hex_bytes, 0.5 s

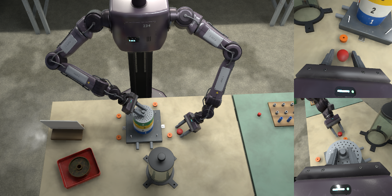R -23 1463 848, 74 64 -20, -26 0 -97, 31. L 190 1625 813, -72 64 -27, -35 0 94, 54. Base. Camera 1643, 0 84 54, 100 0 0

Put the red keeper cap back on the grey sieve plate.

8008008008008008008878087FB8087FD8067FDFFF800800800
